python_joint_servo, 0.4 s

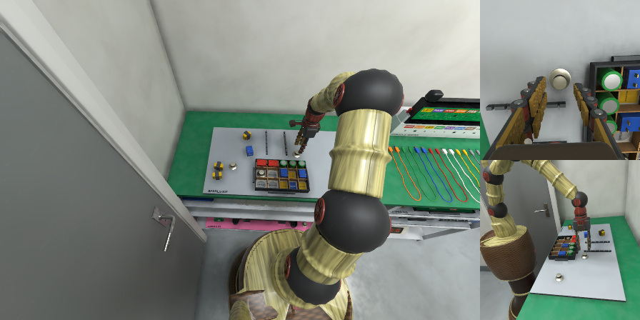R joints 23 21 34 83 0 43 79, 586 -234 940, 0 0 -100, -98 21 0, 43. Torso joints 258. Base. Camera 48 177 1736, 53 -9 -84, -16 -99 0
arm.servo_j([0.398, 0.363, 0.587, 1.440, -0.003, 0.746, 1.386])
arm.gripper.move(0.043)
torso.move(0.258)
base.move(0.000, 0.000, 0.000)

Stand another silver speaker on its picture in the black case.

arm.servo_j([0.397, 0.370, 0.590, 1.438, -0.003, 0.740, 1.388])
